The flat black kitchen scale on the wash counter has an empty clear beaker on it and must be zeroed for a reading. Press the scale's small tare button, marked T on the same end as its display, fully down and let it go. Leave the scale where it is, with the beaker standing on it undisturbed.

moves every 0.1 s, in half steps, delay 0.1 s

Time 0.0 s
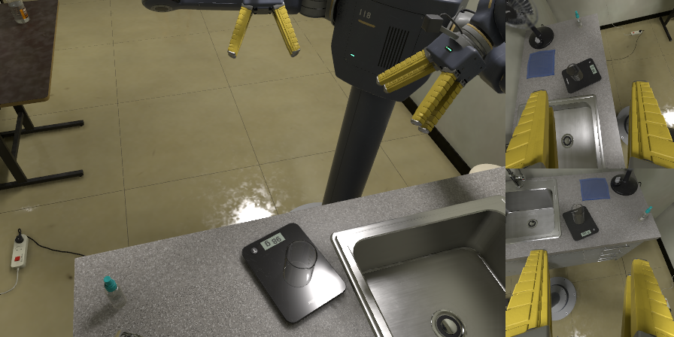C548 R510627446504572431400503498110e440625522 L574624401434572478476509597110e669622363

hold
R499506487
R494518467501502503500
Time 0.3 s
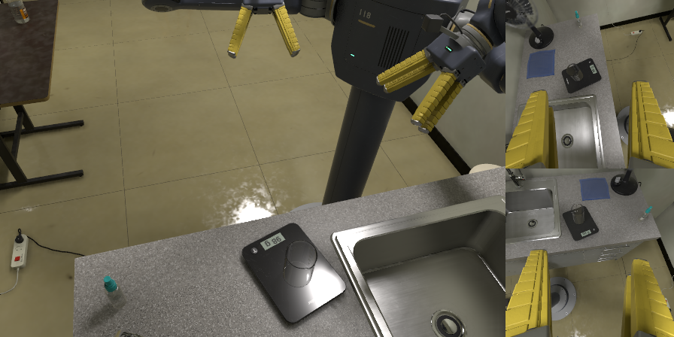C548 R510627445504572431400503498110e440625522 L574624402434572478476509597110e669622363

R489538444500504507500
R489562430502506508500
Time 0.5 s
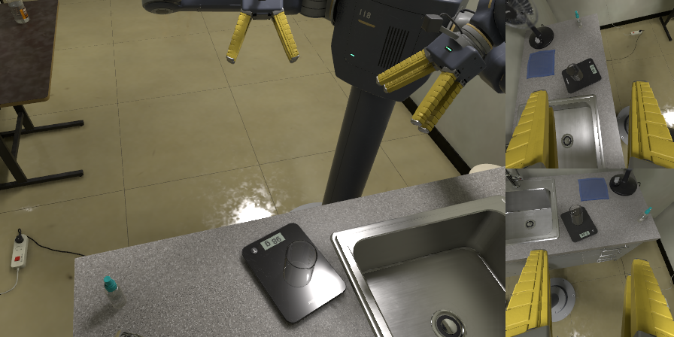C548 R509631439502573431400501499110e441627518 L574624401434572478476509597110e669622363

R490578426500508510500
R489586427500508510500
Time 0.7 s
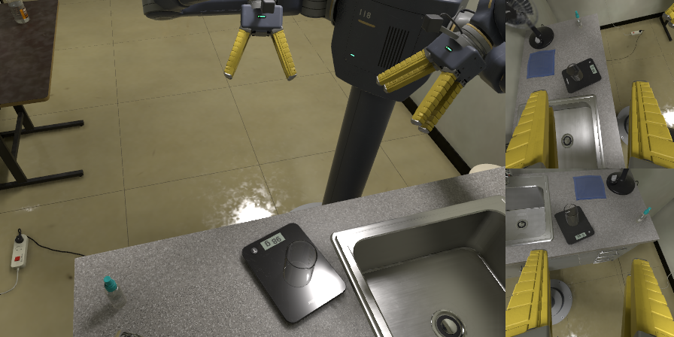C548 R507639431497573432400498502110e442630513 L574624401434572477476509597110e669622363

R492590434500508510500
R492594437500508510500
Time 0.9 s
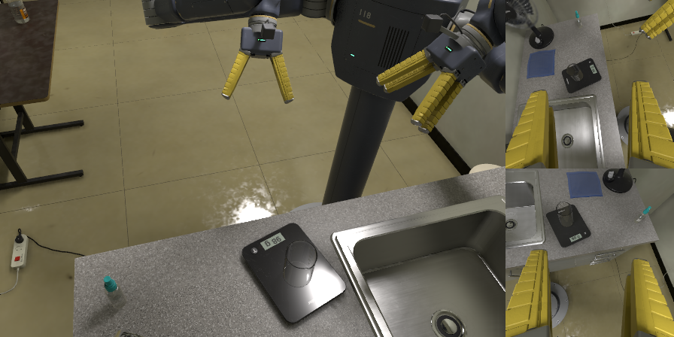C548 R506649424493574433400494504110e443635509 L574624401434572477476509597110e669622363

R491596438500508510500
R490596440499506512500
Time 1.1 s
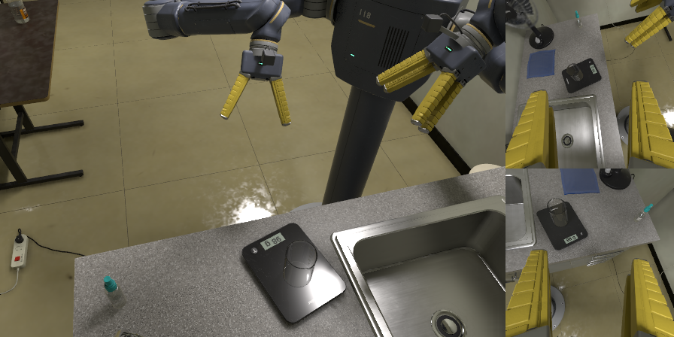C548 R506656419490574433401492506110e444637507 L574624401434572477476509597110e669622363

R490594443499506512500e515538467
R492588444499508509500e511486469
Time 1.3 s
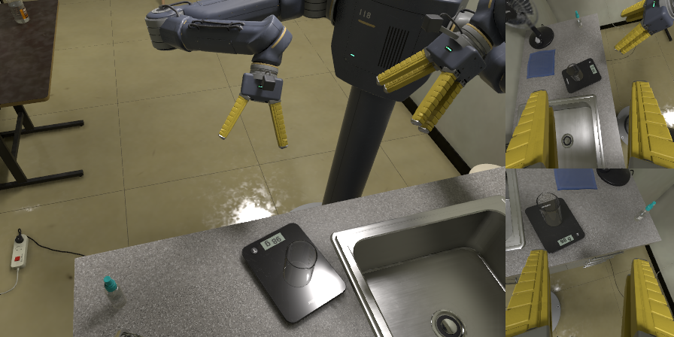C548 R504669411484573434401486509110e446644501 L574624401434572477476509597110e669622363

R489588444500508507500e510434463
R488586443502506508500e516406451
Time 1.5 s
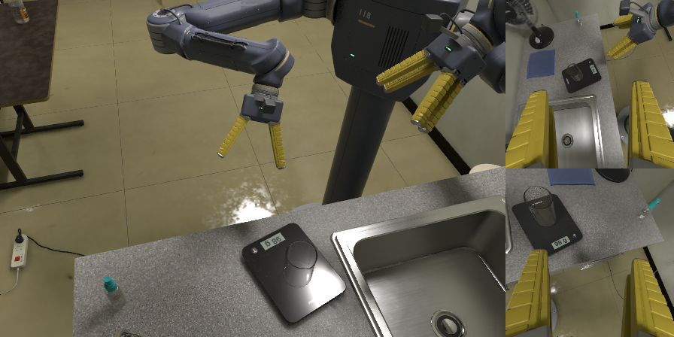C548 R503679405480573434402484512110e447638497 L574624401434572477476509597110e669622363

R485584444502506508500e529404440
R481572449500506507500e535418437
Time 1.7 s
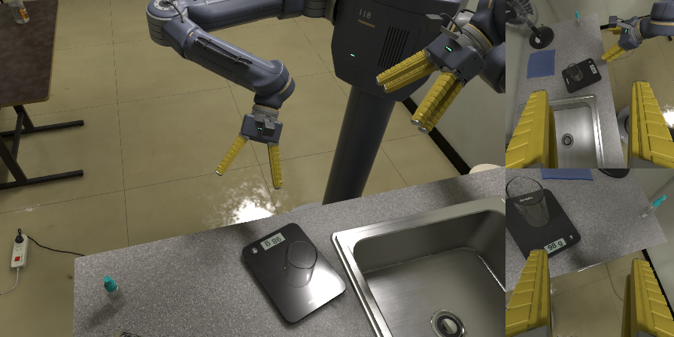C548 R502688399476572435403480514110e450628490 L574624401434572477476509597110e669622363

R481558456500506507500e535440444
R483540464501504506500e529466457
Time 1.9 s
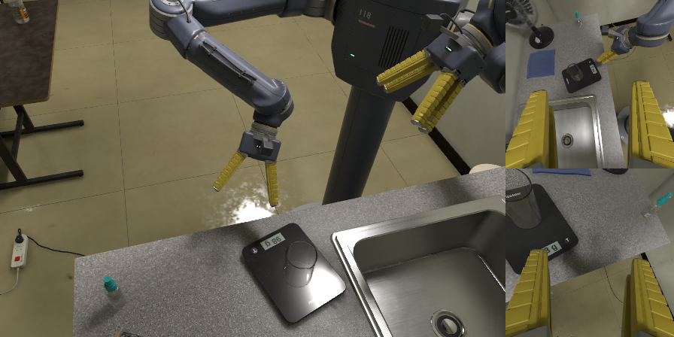C548 R500693395473572436404478516110e452624487 L574624401434572477476509597110e669622363

R488524475e518484473
R493510488
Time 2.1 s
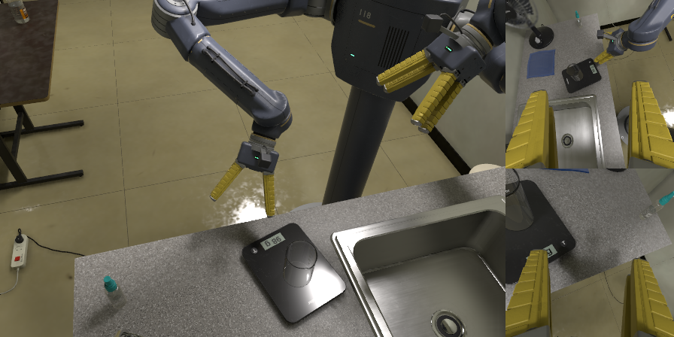C548 R498697391471571436404476517110e456621482 L574624401434572477476509597110e669622363

hold
hold
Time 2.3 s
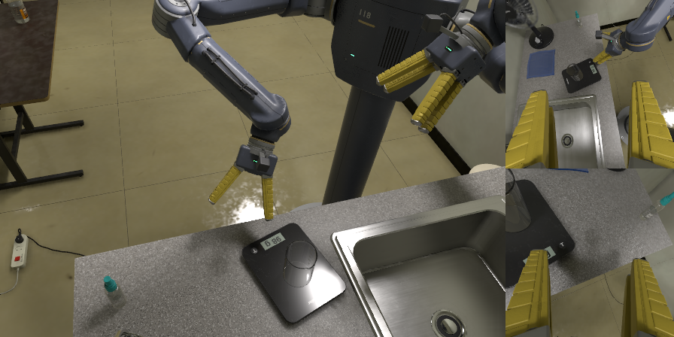C548 R498698390471571436404476517110e456620481 L574624401434572478476509597110e669622363

R492506480
R483512457
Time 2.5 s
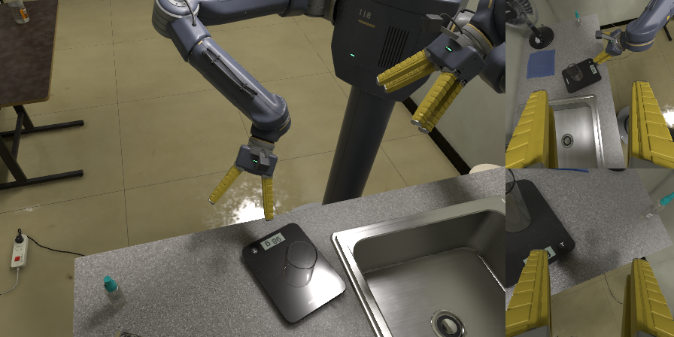C548 R497698389471571436404476517110e457621480 L574624401434572478476509597110e669622363

R475518440
R472522435e515522474
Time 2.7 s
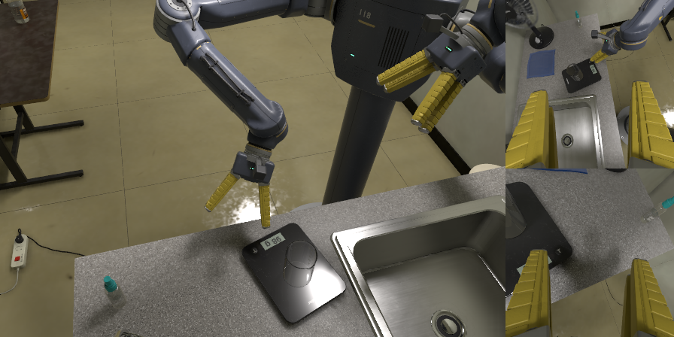C548 R495700383471572436404476517110e458623478 L574624401434572478476509597110e669622363

R476530443
R482534459
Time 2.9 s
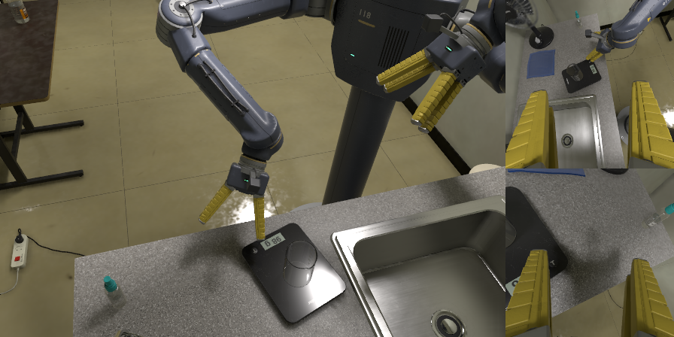C548 R492703376471572437404476517110e460626475 L574624401434572477476509597110e669622363

R492534480
R497530493
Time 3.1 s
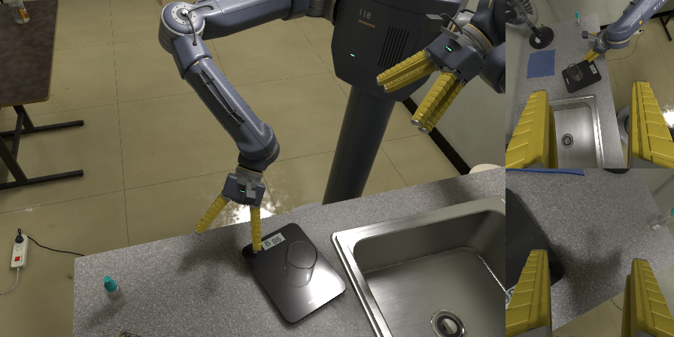C548 R490707373471572437404476517110e460629474 L574624401434572477476509597110e669622363

R500526500
R500520500
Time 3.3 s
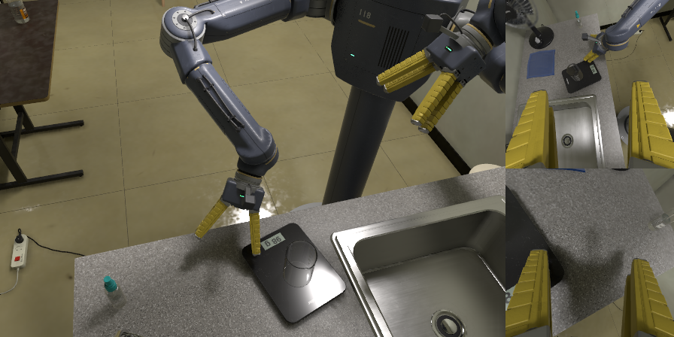C548 R491709373471572436404476517110e460630474 L574624401434572478476509597110e669622363

R500516500
R500512500
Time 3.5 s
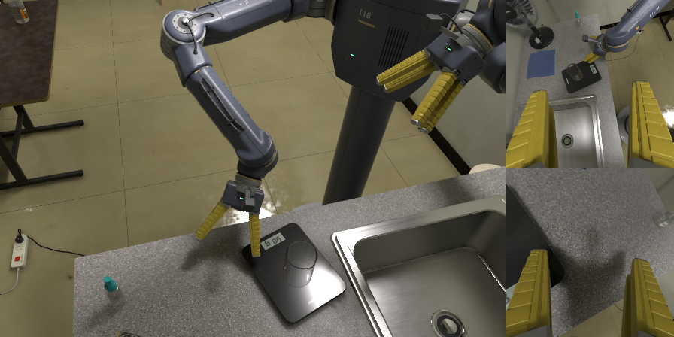C548 R490711373471572436404476517110e460633474 L574624401434572478476509597110e669622363

R499510502
hold
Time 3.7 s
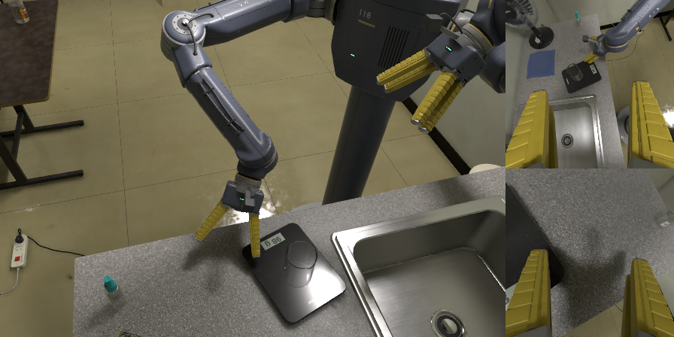C548 R490711373472571436404477517110e460633474 L574624401434572478476509597110e669622363

hold
R500490500
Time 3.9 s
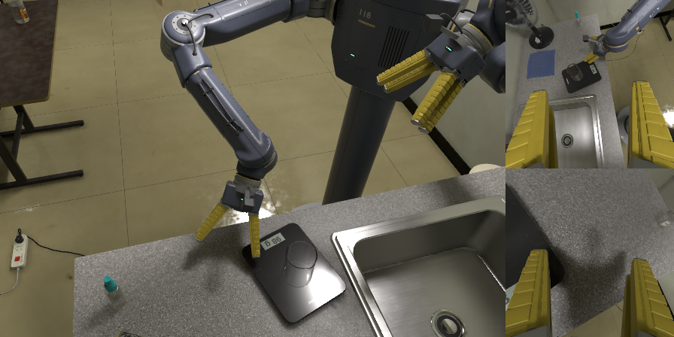C548 R490711373472572436404478517110e460633474 L574624401434572478476509597110e669622363

R501472503
R505448513e498452503
